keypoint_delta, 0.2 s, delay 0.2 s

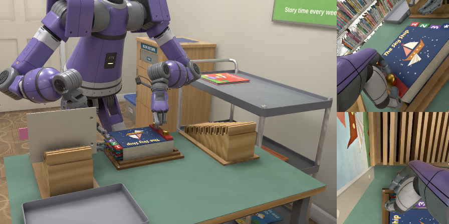R -189 446 1021, 86 50 -11, -49 87 6, 27, tips 15 26 124, 21 68 125, 4 68 125, -12 69 122. L -25 468 1230, 1 100 2, -12 -2 99, 18, tips 17 -24 106, 17 -70 107, 6 -44 67, -10 -41 60. Base. Camera 538, 1 31 95, 100 -4 0

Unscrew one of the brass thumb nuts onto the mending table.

R500500500502497500498505500t500500500i500501500m500500500r500500500 L501498500526500484467500514t500501500i500500500m500501507r500501506 B500500500
